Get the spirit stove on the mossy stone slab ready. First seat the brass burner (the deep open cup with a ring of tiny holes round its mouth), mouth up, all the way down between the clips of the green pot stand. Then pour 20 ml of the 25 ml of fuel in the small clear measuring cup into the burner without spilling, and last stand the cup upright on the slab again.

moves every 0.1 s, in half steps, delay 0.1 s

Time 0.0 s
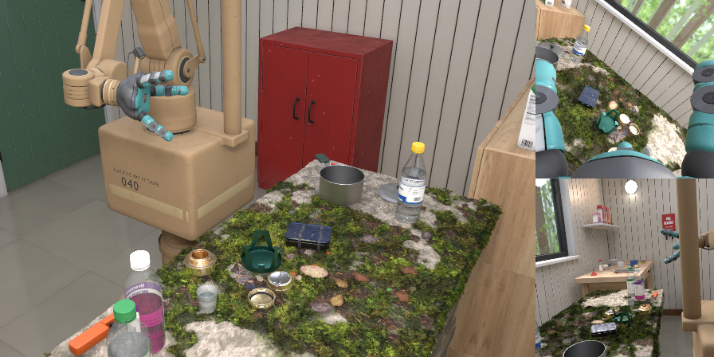C526 R447602548599507487487499401133t500420620i570540620m430540620e417522611

hold
R503506497499500504500t500504500i497498500m503498500
R508518491497498509500t500507500i494496500m506496500
R516538482496498519500t500510500i492495500m508495500
R525560474494496530500t500511499i491495499m509495499
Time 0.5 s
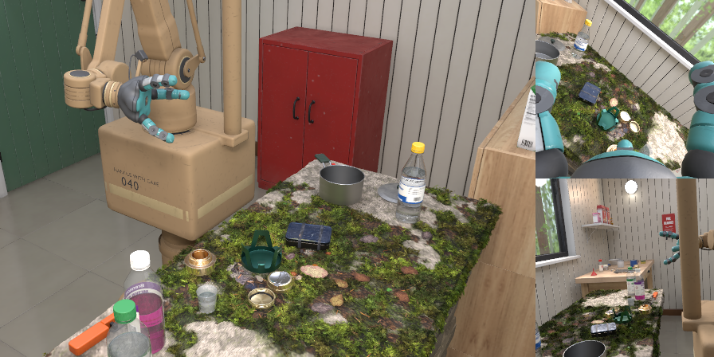C526 R449606546598514488488497401126t500427620i563537620m437537620e418523609

R530582468489492541500t500511499i491495499m509495499
R533598462485488551500t500511499i491495499m509495499
R531606461479486557500t500511500i491495500m509495500
R527608459477482560500t500511500i490494500m510494500
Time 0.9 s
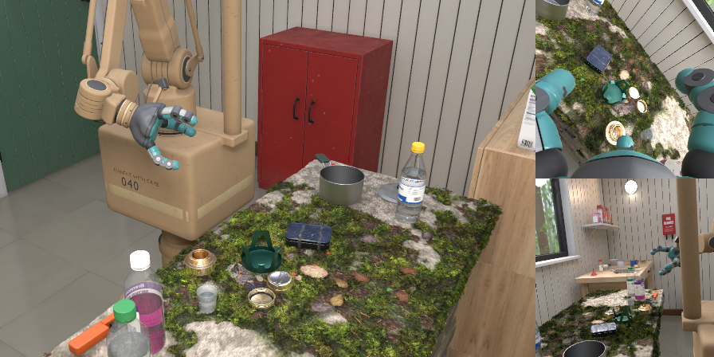C526 R455624539591542492498485401104t500438619i554531619m446531619e420525603

R520602461473478562500t500511500i490494500m510494500
R516592460471474560500t500512500i490494500m510494500
R513582460470470559500t500511500i490494500m510494500
R510574457468468558500t500504500i495497500m505497500
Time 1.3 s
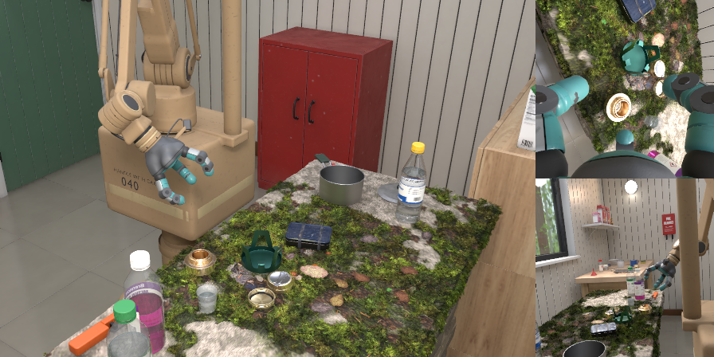C526 R460649529562579493530468410075t500454619i542524620m458524620e428530593

R508564456467466554500t500512497i484491495m516491495
R510554454468466552500t500502500i499499500m501499500
R511542456468464549500t500502500i497498500m503498500
R513532457469464548500t500497502i503502502m497502502
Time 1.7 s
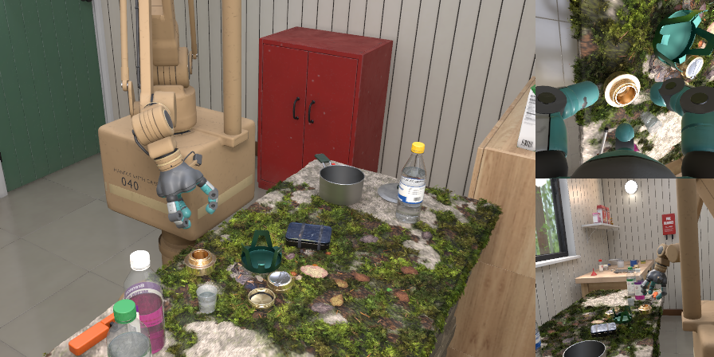C526 R462661518531594484565467432061t500459619i535520619m465520619e437534587

R514522461472468542500t500498501
R516514468477474533500
R512508478484480523500
R507502487489488515500
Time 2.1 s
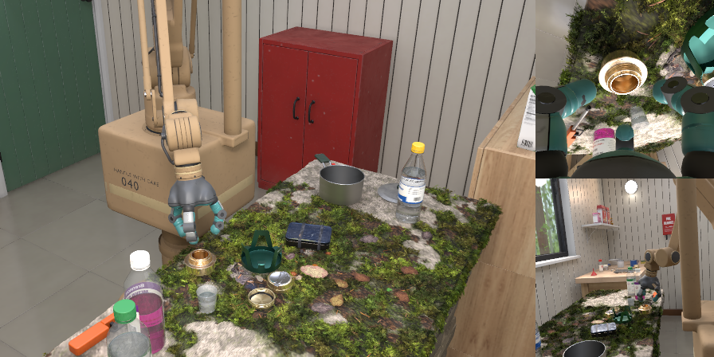C526 R465665511511595472585477453064t500457620i536521620m464521620e444537584

R504500493493494507500
hold
R500500500
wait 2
R500500500503500500500
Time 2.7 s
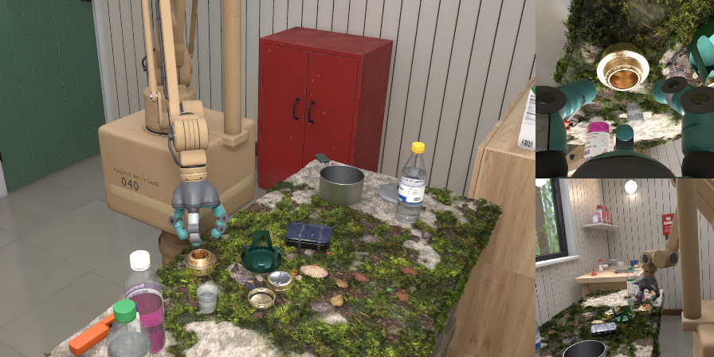C526 R465665510508595470587478456064t500457620i536521620m463521620e445537584

R501504499507500501500
R501512496513500504500
R503520494517500505500
R504526493523500508500
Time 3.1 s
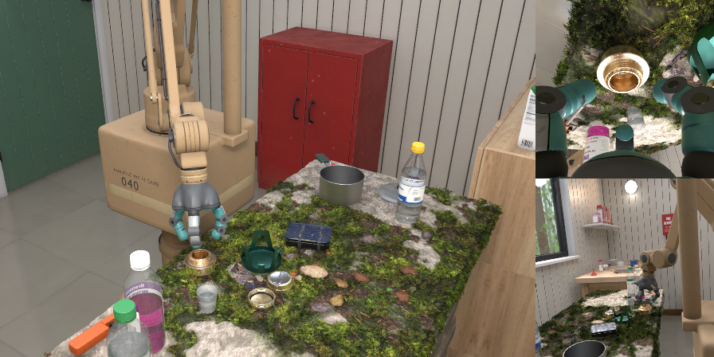C526 R465667510507597475587482455064t500457620i536521620m463521620e445538582

R504530493529500507500
R503530494529500507500
R500524497521500506500
R500520500513500504500
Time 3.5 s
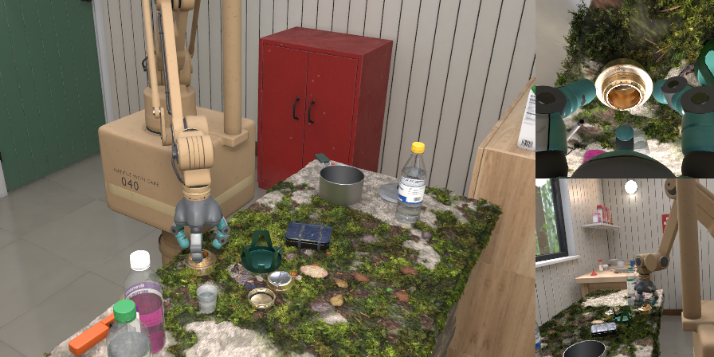C526 R466673508502600494588495452064t500457620i537521620m463521620e447545575

R500520500
R500514500
R500506500
hold
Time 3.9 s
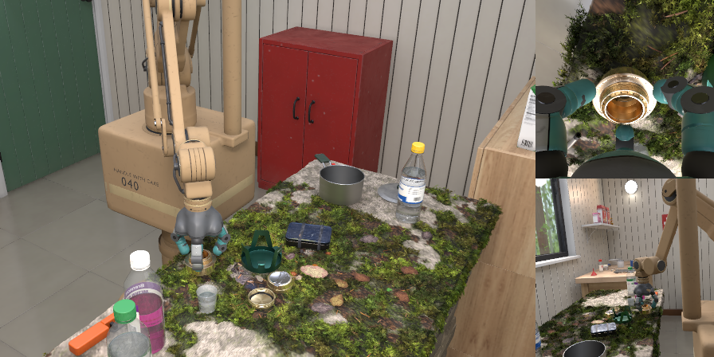C526 R466677508500600500588500452064t500457620i537521620m463521620e448549572

hold
Rt500503500i498499500m502499500
Rt500505500i495497500m505497500
Rt500505500
Rt500506500i495497500m505497500
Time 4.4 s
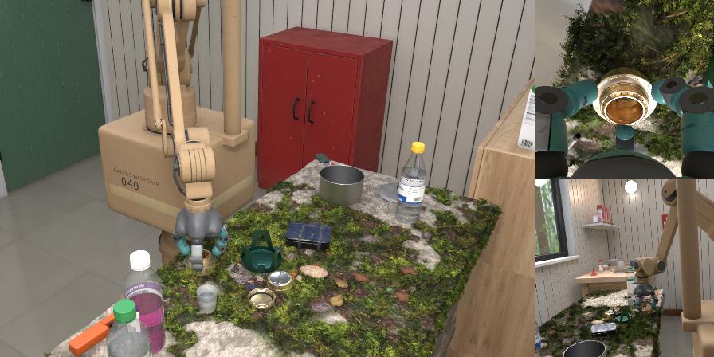C526 R466677508500600499588500452059t500460620i534520620m465520620e448550572

Rt500506500i495497500m505497500
Rt500506500i495497500m505497500
Rt500506500i494497499m506496499
R500502500t500501500i493496499m507496499
Rm503498499
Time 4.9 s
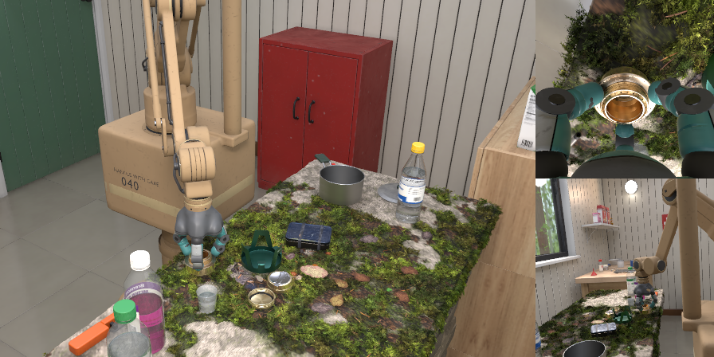C526 R466677508500600499588499452052t500465621i532519621m467519621e448549572

Rt500502498i496497498m504498498
Rt500508497i490494495m510494495
R500504500501500501500t500513495i484491492m516491492
R500500500t500516493i480489489m520488489
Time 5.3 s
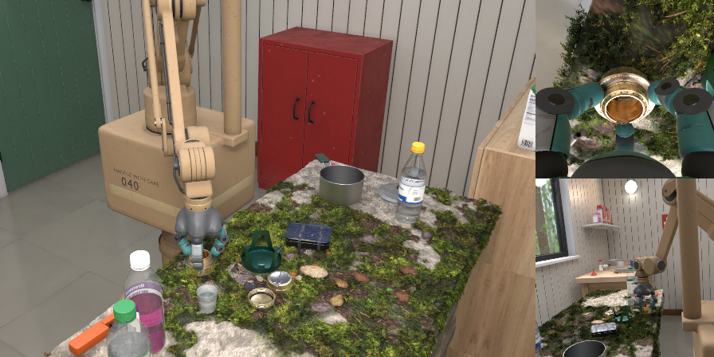C526 R466677508500600500588500452052t500465620i532518621m468519621e448549572

R500492500
R500476500
R501452501
R510434504
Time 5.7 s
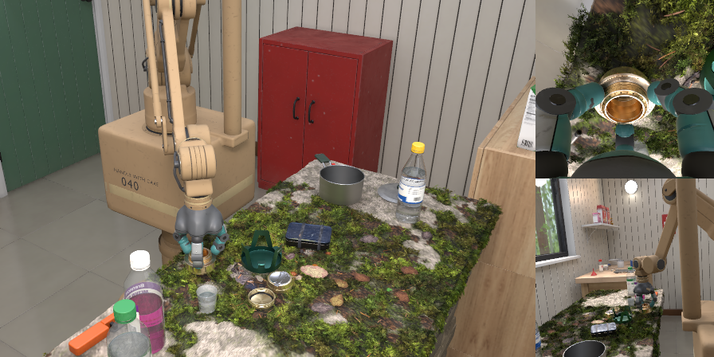C526 R466673508500600500588500452051t500466620i532518621m468519621e447546575

R536430509
R564440516
R586466522
R596488523
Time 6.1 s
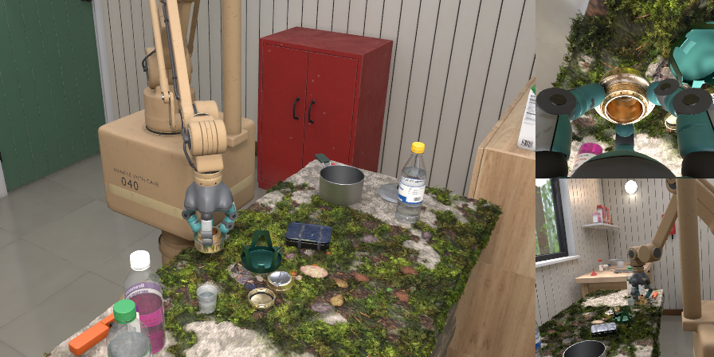C526 R476660510499600500588501452049t500467620i531518621m469518621e451539583

R600498525
R593506524
R566526517
R539544509
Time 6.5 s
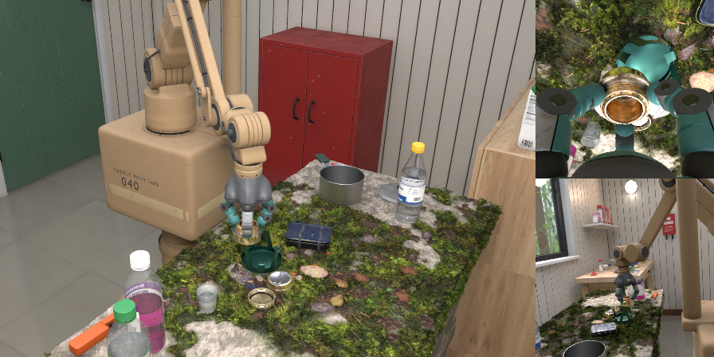C526 R497661515499600500588501452049t500467620i531518621m470518621e460542584

R516540504
R504526501
R499512501
hold
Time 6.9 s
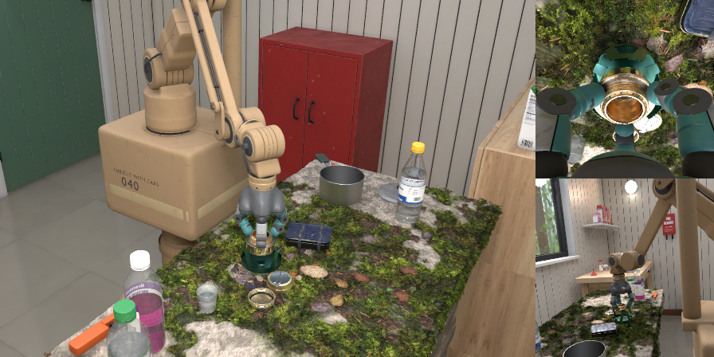C526 R500668516500600500588500452049t500466620i531518621m470518621e463546581

hold
hold
R501500501499500499500
R503504503498500496500
R503508503
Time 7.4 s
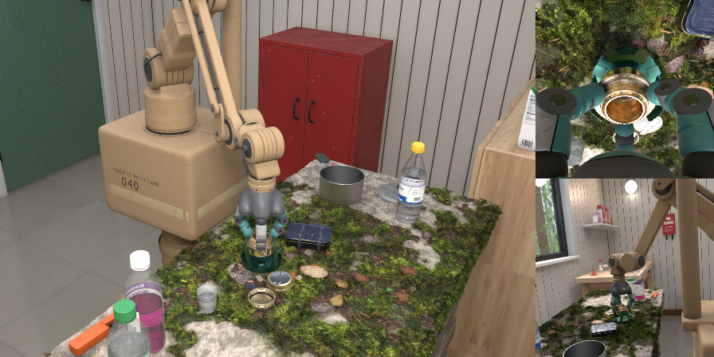C526 R500669516500600500588500452049t500467620i531518621m470518621e463546581

R501510501
R500510500
R500508500
R500508500
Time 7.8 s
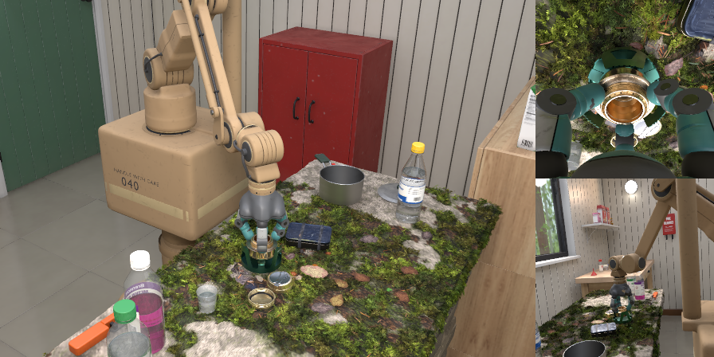C526 R500671516502600499588498452049t500467620i531518621m470518621e463548580

R499508501
R499508501
R500508500
R500510500
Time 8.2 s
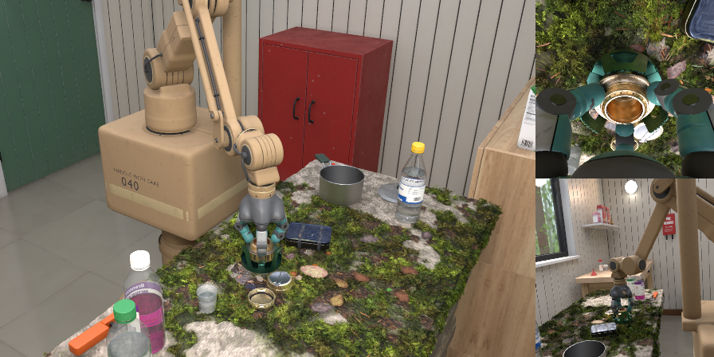C526 R500673517502600499588498452049t500467620i531518621m470518621e464549579

R500510500
R499508501
R499508501
R500508500
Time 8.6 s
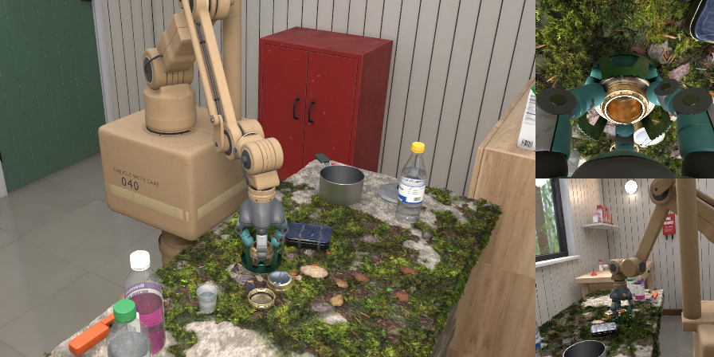C526 R500675516502600499588498452049t500467620i531518621m470518621e464550578

R500508500
R500508500
R500498500
hold
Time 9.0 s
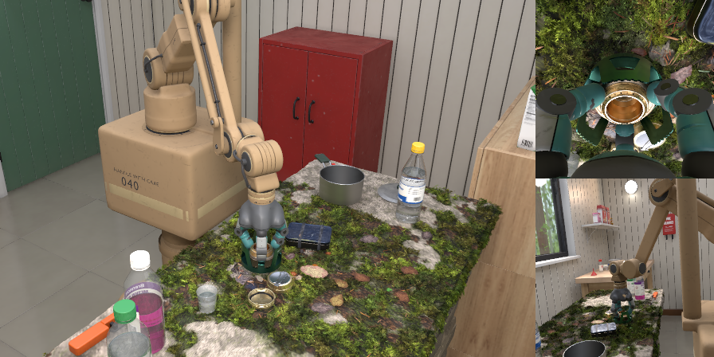C526 R500676516502600500588498452049t500467620i531518621m470518621e465551577

hold
hold
hold
hold
Rt500513494i482490490m517490490
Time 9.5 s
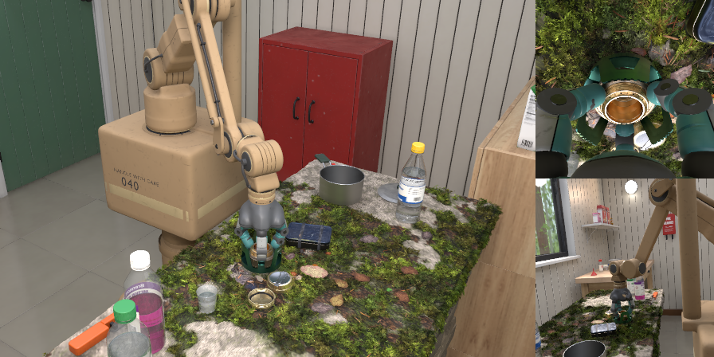C526 R500676516502600499588498452048t500467620i531518621m470518621e465551578

Rt500505497i489494494m510494494
Rt500495500i500500498m499501498
Rt500490500i505503499m494504499
Rt500490500i506504499m493504499
Rt500492500i506504499m493504499
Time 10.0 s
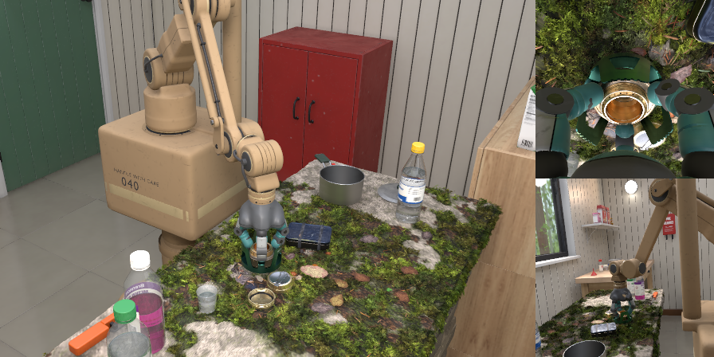C526 R500676516502600499588498452056t500461620i533519620m467519620e465551578

Rt500497500i504502500m496502500
R500500500i501501500m499501500
R500496500t500501500
R500486500
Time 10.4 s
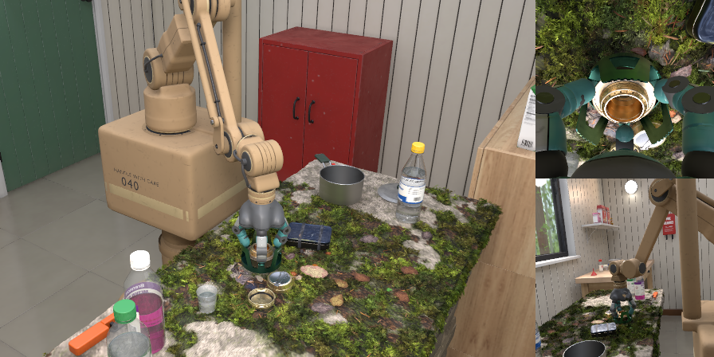C526 R500676516502600499588498452066t500457620i537522620m462522619e465551578

R497474500500502500500
R497460497497508500500
R493454490494514500500
R485456481493524499500
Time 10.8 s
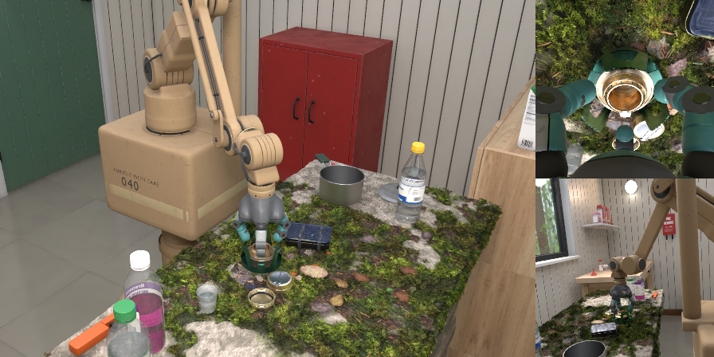C526 R500670516501600498586498449065t500457620i537522620m462522619e462546581

R479466470491532497500
R473480461489534498500
R470490456489534498500
R469496454489532498500
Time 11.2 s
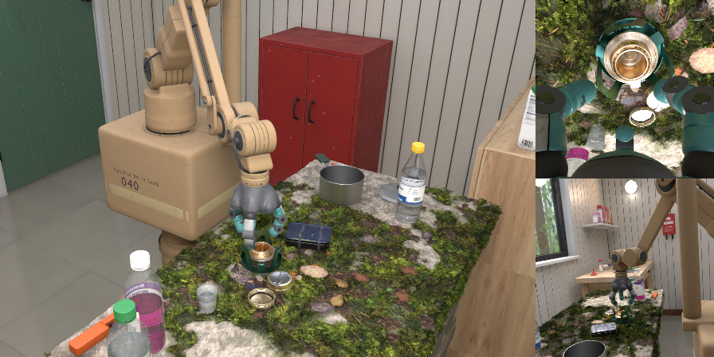C526 R496664510501600492574493433065t500457620i537522620m462522619e459543582

R469498454489532498500
R469498454488534495500
R467498456488534495500
R467500456488532495500
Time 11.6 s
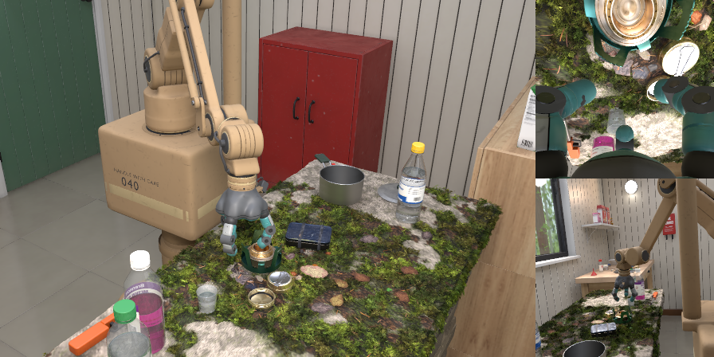C526 R489663500501599484554486417065t500457620i537522620m462522619e456544580

R470500456490532493500
R469498454488534492500
R469498454488532492500
R469498454488532492500
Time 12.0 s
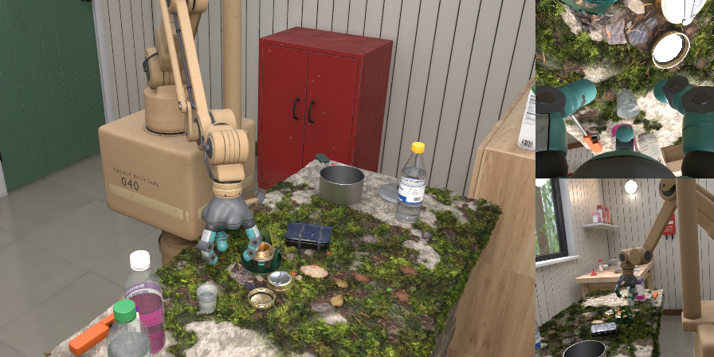C526 R481663488501597474528475407065t500458620i537522620m462522619e452547576

R472500457488530492500
R475500463490526493500
R479498472493520493500
R487498482494514495500
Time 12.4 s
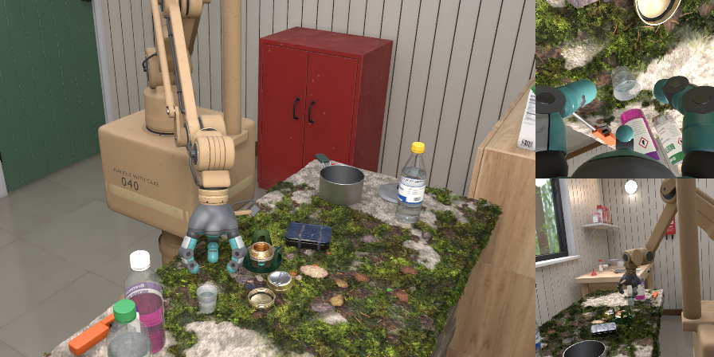C526 R475663479500595467506467406065t500458620i537522620m462522619e450548573

R493500490497508497500
hold
R499498499
hold
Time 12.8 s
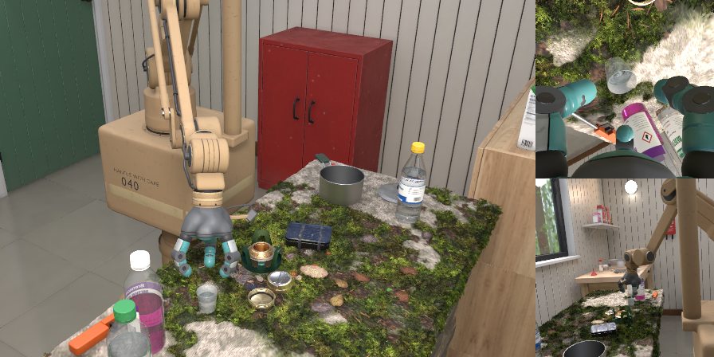C526 R474663477500594466500466406065t500458620i537522620m462522619e450549573

hold
R501508499
R501518496
R501534493
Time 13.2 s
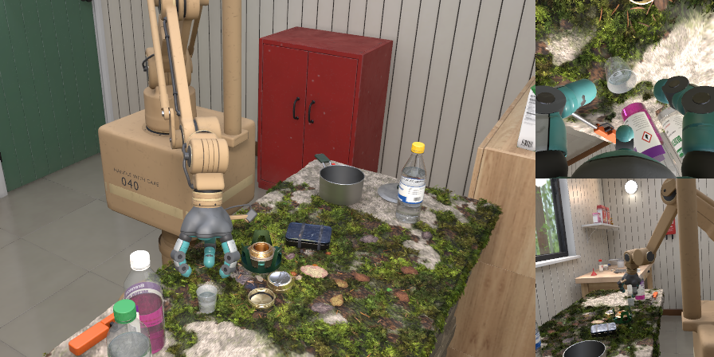C526 R474664477500594466501466406065t500458620i537522620m462522619e450550572

R501546490
R501550487
R501546490
R500532494
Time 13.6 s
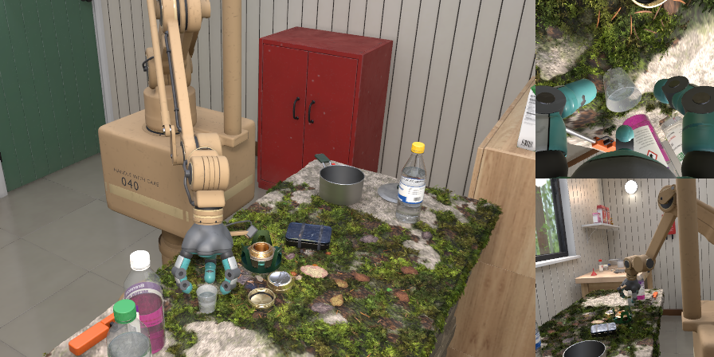C526 R474674474500594466501466406065t500458620i537522620m462522619e452558566

R500520497
hold
R500502500
hold
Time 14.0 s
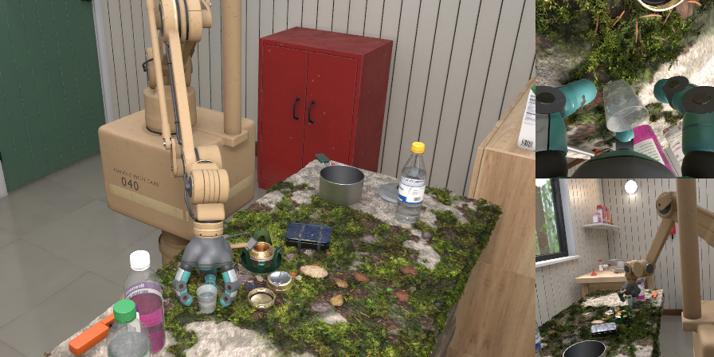C526 R474678474500594466501466406065t500458620i537522620m462522619e452560565

hold
Rt500503500i497498500m503499500
Rt500505500i496497500m504498500
Rt500505500
Rt500505500i496497500m504498500
Rt500505500i496497500m504498500
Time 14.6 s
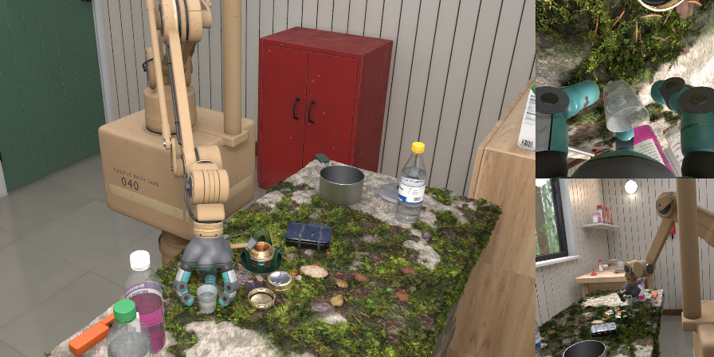C526 R474678474500594466501466406057t500462620i534520620m466520619e452560565

Rt500505500i496497500m504498500
Rt500505500i495497500m504498500
Rt500505500i495497500m504498500
Rt500505500i495497500m504498500
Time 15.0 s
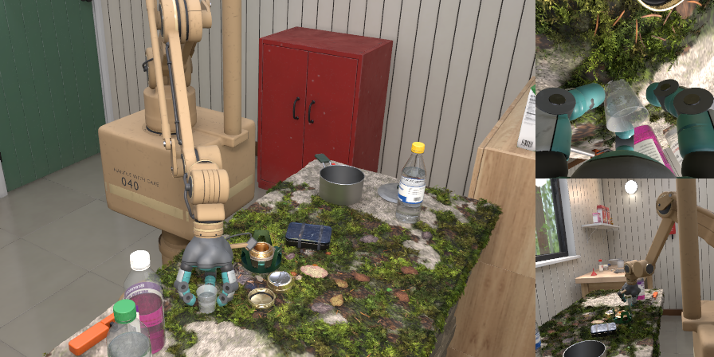C526 R474678474500594466501466406048t500467620i530517620m469518619e452560565

Rt500505500i495497500m504498500
Rt500505500i495497500m504498500
Rt500505500i495497500m504498500
Rt500502499i497498498m502499499
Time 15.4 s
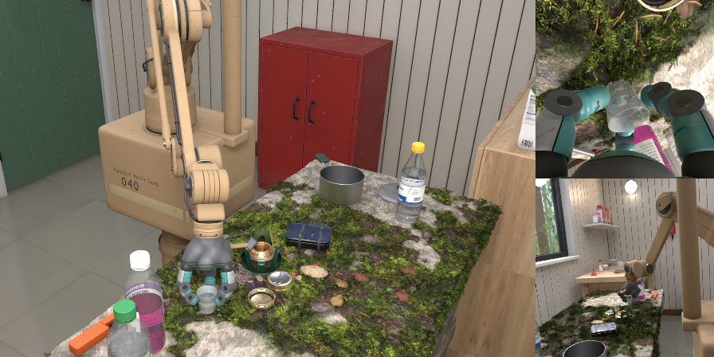C526 R474678474500594466501466406038t500473620i525514620m473516620e452560565

Rt500504497i494497496m505497497
R500496500
R499486501
R500474503500504500500
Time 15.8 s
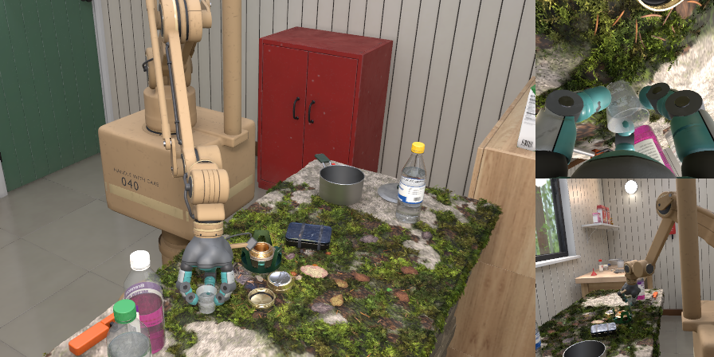C526 R474678474500594466501466406036t500473619i524514619m473515619e452560565

R501464501500512500500
R506454505500520500500
R512446517500528500500
R521450530499534501500
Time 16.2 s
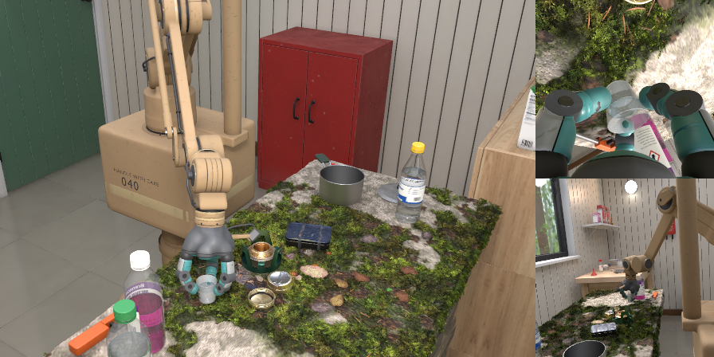C526 R475671474497594466493466406036t500473619i524514619m474515619e452555568

R533464544499536501500
R540480554500538500500
R543490559500538500500
R543496559501536499500
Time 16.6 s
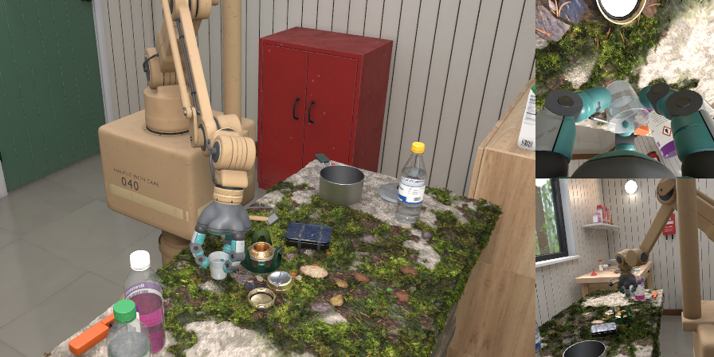C526 R481663483488594468468465412036t500473619i524514619m474515619e456549575

R543498556504536498500
R539498552507534496500
R536498547511534491500
R531498546515532487500
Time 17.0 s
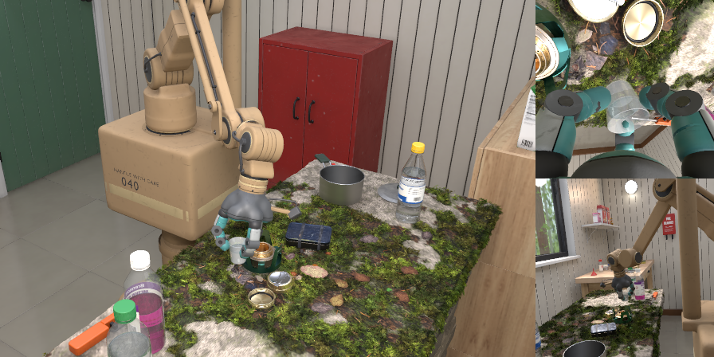C526 R490662495482595474445468423036t500473619i524514619m474515619e462547580

R530498541518528484500
R527498539519528482500
R524498539518528481500
R523500540516524480500
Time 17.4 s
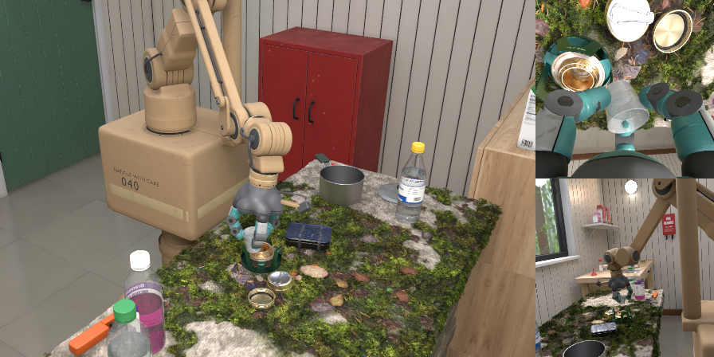C526 R498662506489599491423486437036t500473619i524514619m474515619e462545582

R526502543515522478500
R527508544513516480500
R529518546511506483500
R525520537508500488500
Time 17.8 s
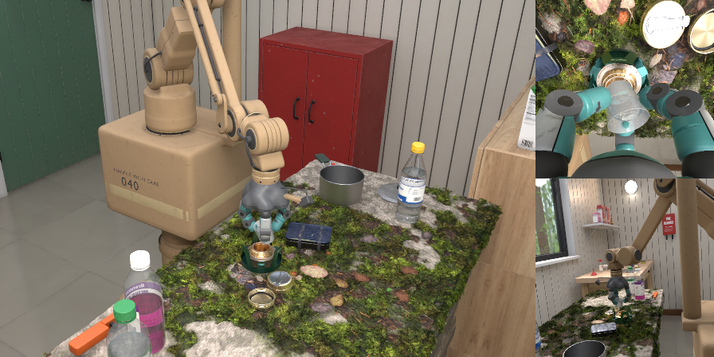C526 R503663514502600501415502448036t500473619i524514619m474515619e462544583

R516518523
R508512512
hold
hold
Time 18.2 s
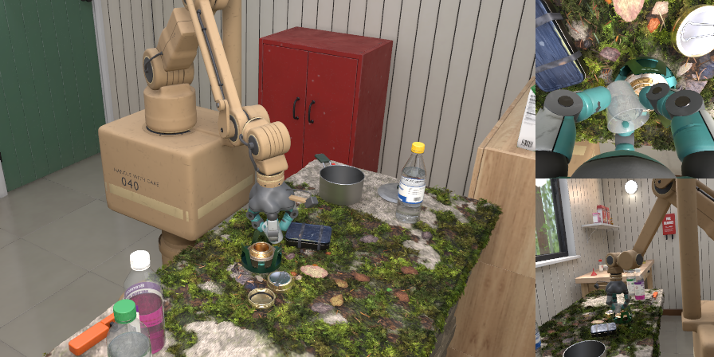C526 R507667520507600504415508448036t500473619i524514619m474515619e464545583

hold
hold
R500498500
hold
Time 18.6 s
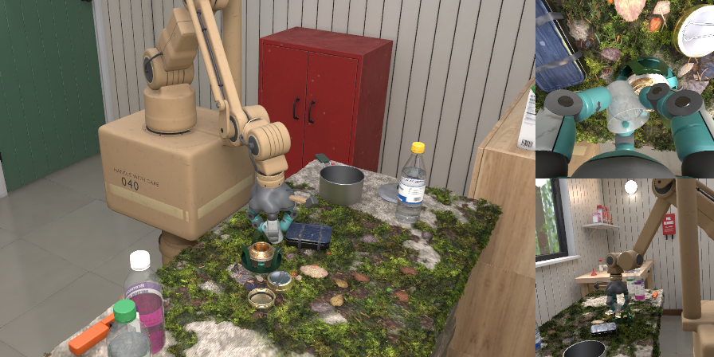C526 R507667520507600504415508448036t500473619i524514619m474515619e464545583

hold
hold
hold
hold
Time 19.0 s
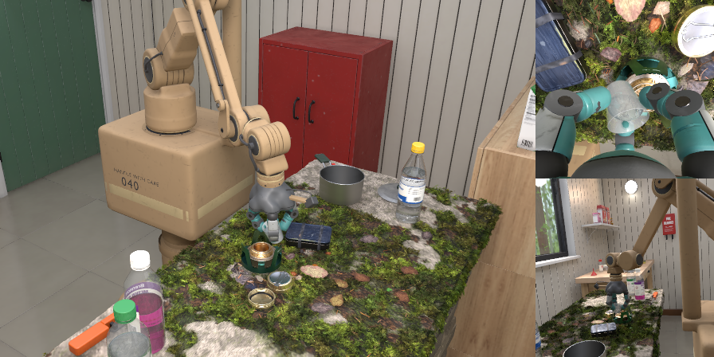C526 R507667520507600504415508448036t500473619i524514619m474515619e464545583

hold
hold
R497508497512500481500
R497514494526500464500
